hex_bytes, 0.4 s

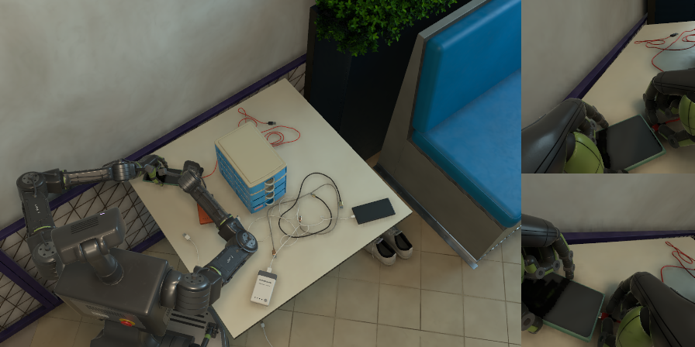R -338 1812 1041, -30 95 7, 20 -1 98, 1, tips 16 35 107, 19 56 109, 7 45 63, -10 43 56, -22 42 51. L -420 1797 1053, 41 91 -6, -17 2 -99, 46, tips 17 -4 124, 14 -84 125, 6 -45 63, -10 -43 56, -22 -42 51. Base. Camera 1812, -2 86 50, 100 2 0

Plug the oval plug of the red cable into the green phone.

8327FF80F8117FD7D3FFC800800800800800800800800800800800800800800800812804813800800800ADC8297E57FC800800800800800800800800800800800800800800800
